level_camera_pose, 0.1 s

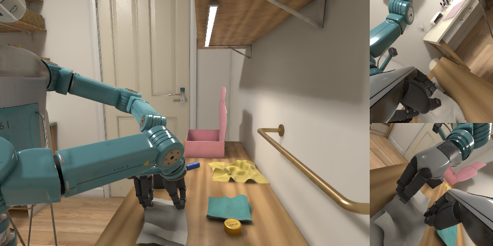R -18 323 541, 15 99 2, 12 -4 99, 0, tips 15 43 124, 22 51 126, 4 42 123. L -102 322 563, 14 99 -5, 13 4 99, 19, tips 15 -29 124, 21 -63 127, 4 -63 126. Base. Camera 378, 0 19 98, 100 0 0
R496581385515599502512496599000t500500500i500500500m500500500 L474581391514599495513504599019t500500500i500500500m500500500 B500500500

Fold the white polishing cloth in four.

Rt506537478i496472484m501491494 L474581391514599495513504599033t500506500i500493499m500493500
